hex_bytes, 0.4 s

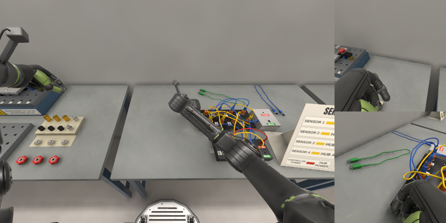R 121 533 504, -12 88 46, 97 0 25, 13, tips 18 27 107, 17 67 108, 7 44 74, -10 40 66, -21 39 59. L -363 281 363, 36 89 30, 65 0 -76, 11, tips 17 -29 106, 17 -66 107, 7 -44 74, -10 -40 66, -21 -39 59. Base. Head 0 48. Camera 619, 0 75 67, 100 0 0

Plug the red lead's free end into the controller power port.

7BA7ED9368087FE80DDC7800800800800800800800800800800800800800800800803804800800800800E1A800800800800800800800800800800800800800800800800800800800800
